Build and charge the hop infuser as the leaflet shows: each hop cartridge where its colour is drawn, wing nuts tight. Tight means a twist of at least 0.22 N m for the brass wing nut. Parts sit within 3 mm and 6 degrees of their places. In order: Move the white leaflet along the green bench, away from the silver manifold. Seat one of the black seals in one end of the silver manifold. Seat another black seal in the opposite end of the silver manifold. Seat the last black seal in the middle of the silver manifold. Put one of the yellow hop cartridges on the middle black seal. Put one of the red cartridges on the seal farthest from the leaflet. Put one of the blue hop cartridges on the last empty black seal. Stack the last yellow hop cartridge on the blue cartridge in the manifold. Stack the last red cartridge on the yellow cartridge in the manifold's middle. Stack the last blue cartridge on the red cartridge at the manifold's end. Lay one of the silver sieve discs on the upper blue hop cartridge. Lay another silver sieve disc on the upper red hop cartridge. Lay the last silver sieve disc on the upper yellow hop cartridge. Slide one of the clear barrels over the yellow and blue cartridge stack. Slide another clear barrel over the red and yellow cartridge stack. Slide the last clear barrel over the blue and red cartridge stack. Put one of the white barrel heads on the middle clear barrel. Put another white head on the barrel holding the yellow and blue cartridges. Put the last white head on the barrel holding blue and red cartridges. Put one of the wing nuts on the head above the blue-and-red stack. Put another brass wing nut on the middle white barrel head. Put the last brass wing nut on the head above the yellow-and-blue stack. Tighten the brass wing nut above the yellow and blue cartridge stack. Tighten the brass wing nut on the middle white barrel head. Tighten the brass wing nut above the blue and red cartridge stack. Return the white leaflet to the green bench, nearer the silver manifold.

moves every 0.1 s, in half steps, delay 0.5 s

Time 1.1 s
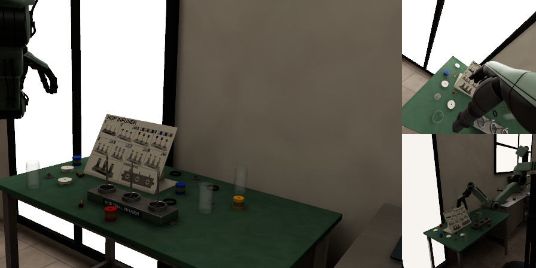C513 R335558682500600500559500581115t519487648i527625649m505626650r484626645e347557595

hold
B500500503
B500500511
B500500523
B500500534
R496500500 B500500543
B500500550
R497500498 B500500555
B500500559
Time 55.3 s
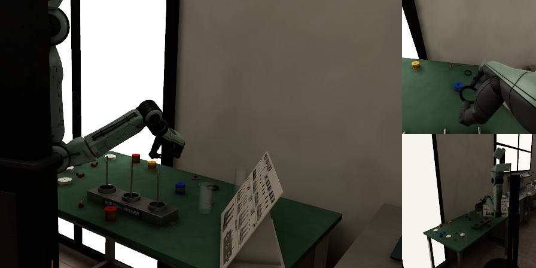C513 R471611645478592533582499557029t522523630i522589632m508552585r487549575e387596582

R499520464499498502500t501500500
R500518488499498502500
R501510498
hold
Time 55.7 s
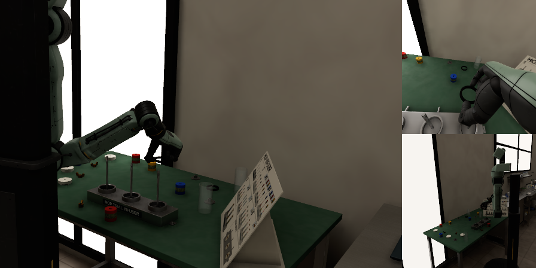C513 R470608623477591534580498560029t521523630i522589632m508552585r487549575e385596582

hold
hold
hold
R499508497498500499500
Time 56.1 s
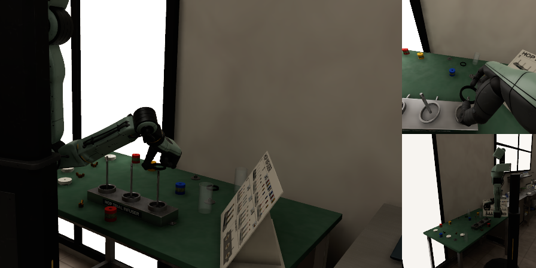C513 R469612614475591533579499562029t522523630i522589632m508552585r487549575e385596582

R499516497
R498522499
R498526499
R500540500
R500552500
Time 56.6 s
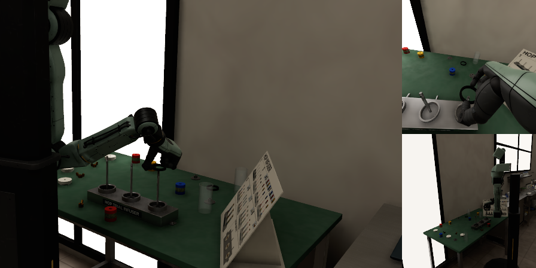C513 R469612614475591532578500562029t522523630i522589632m508552585r487549575e385596582

R500558500
R500560500
R498562499t499501500
R498562499i500499499
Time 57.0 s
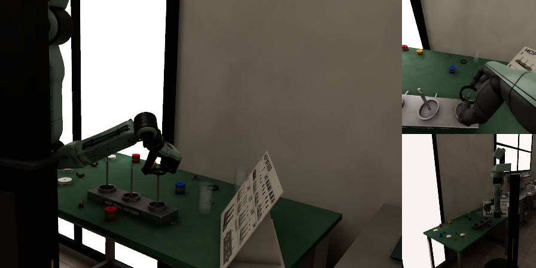C513 R469616613475591532578500562029t522523630i522589632m508552585r487549575e383596582

R500554500
R500544500
R500532500
R500520500
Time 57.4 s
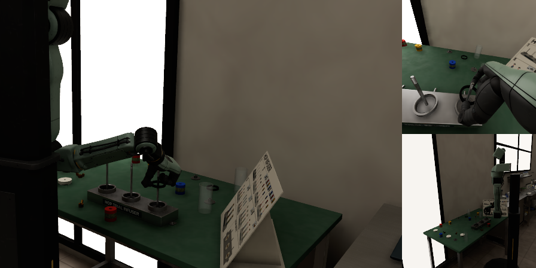C513 R469631614474591532578500562030t522522631i521590632m508552585r487549575e379596583

R500510500
hold
hold
hold
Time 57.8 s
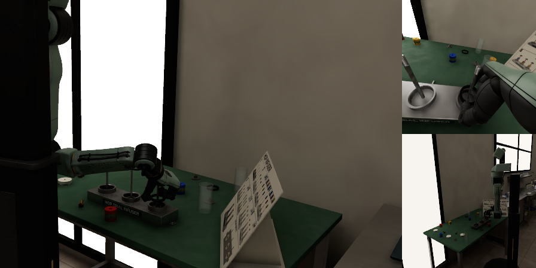C513 R469641614474591532578500562030t521522631i521591632m508552585r487549575e378596583

R497500501495500497500t500501500i500499500
R497502501493500493500t499500500i500499500
Rt500499501i500501501
Rt499499502i499501502
Rt499498504i499503504m500500501r500500501
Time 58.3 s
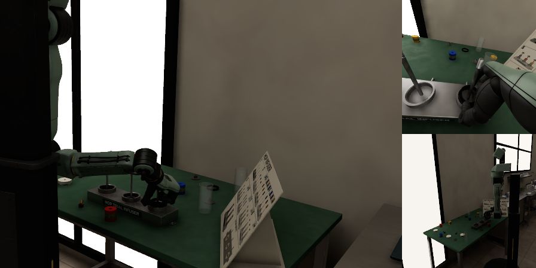C513 R469644613475591532578500562031t521522631i521591632m508552585r487549575e377596583

Ri499502504m500500503r500499503
R500498500m500500504
R499496502t498498502
R499492502m500500501r500500501
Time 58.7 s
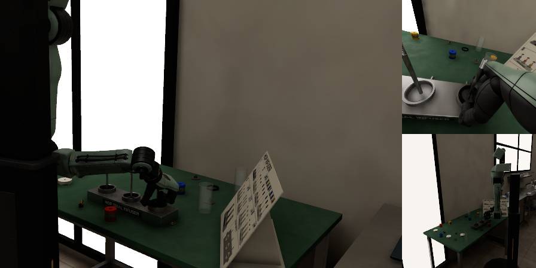C513 R469644613478593529578500562031t521521631i521591632m508552585r487549575e375596583

R500488500t499498501
R500488500t501499500r500500501
R500492500m500500501r500500501
R500496500r500500501
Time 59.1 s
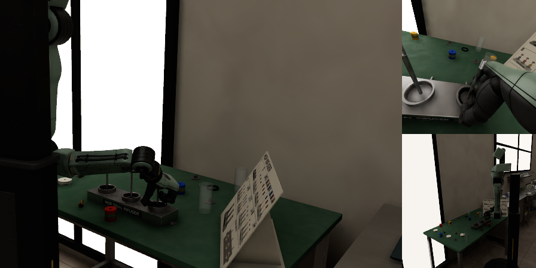C513 R469644613478593529578500562033t520521635i520594636m508552587r487548577e376595583

Rr500500501
hold
hold
R500486500
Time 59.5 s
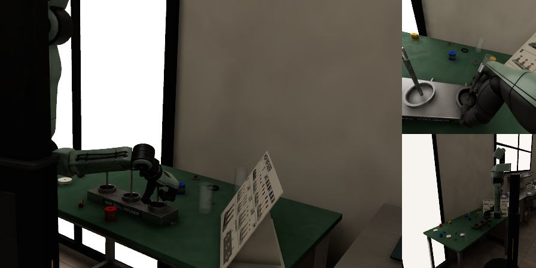C513 R469642614478593529578500562036t519518636i520594637m508552588r487548578e375596583

R500470500
R500444500
R500420500
R500404500
R502398504499500502500
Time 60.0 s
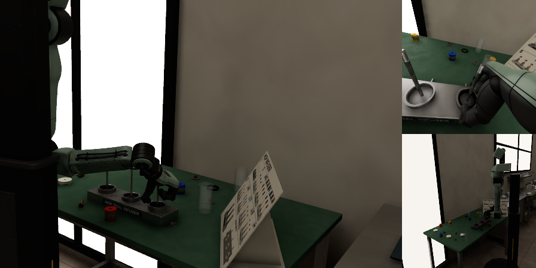C513 R469641614478593529578500562036t520518636i520594637m508552589r487548579e376596583

R513404520499504502500
R525420542
R541448566502504501500
R553476584502508501500
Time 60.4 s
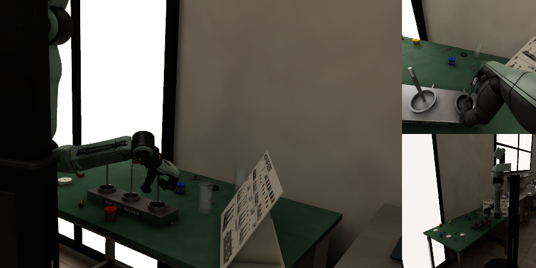C513 R469629614478593529579499562036t520518636i520594637m508552589r487548579e377596583

R556500591500508500500
R555514592501506498500
R554524589501506498500
R554530587501508498500
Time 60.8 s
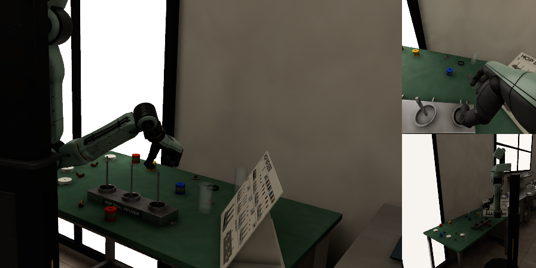C513 R472609618479594528580500560036t520518636i520594637m508552589r487548579e386596582

R552536586501508498500
R553542584501508498500
R551546583500508496500
R550548582500508496500
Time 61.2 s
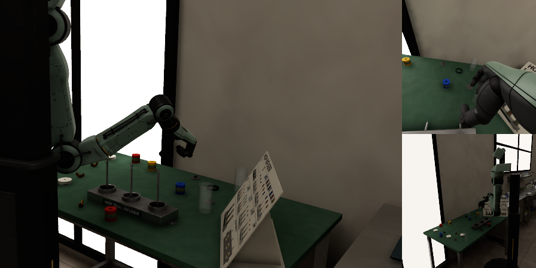C513 R484607638479593529583501556036t520518636i520594637m508552589r487548579e399595585

R550550582501508498500
R549552579501508498500
R550556577500508496500
R549558576500508496500
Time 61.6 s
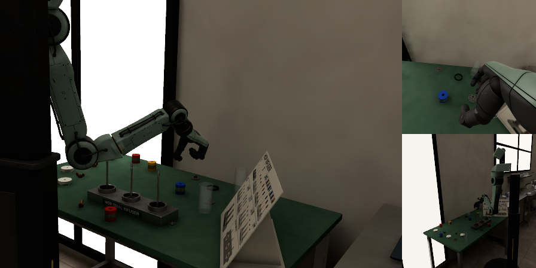C513 R497616659480593530586502551036t520518636i520594637m508552589r487548579e411592593

R541556569499508497500
R538556563499508497500
R533556552500508496500
R528558542
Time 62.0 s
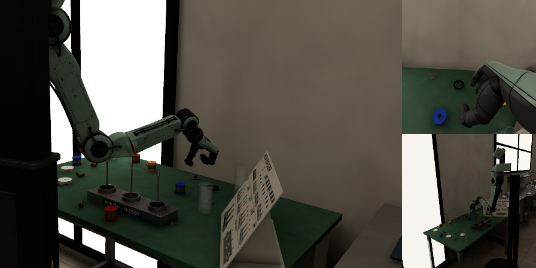C513 R507626675482594530588502548036t520518636i520594637m508552589r487548579e419589599

R522554533501506498500
R513544518
R503532502
R498518496
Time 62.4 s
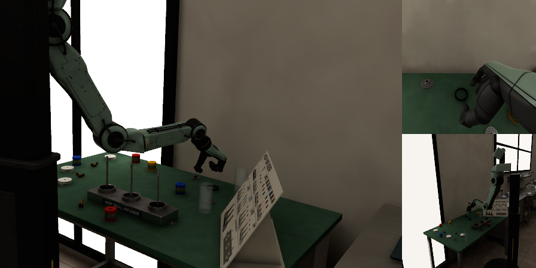C513 R517638691484594530590502543036t520518636i520594637m508552589r487548579e429583610

hold
hold
hold
hold
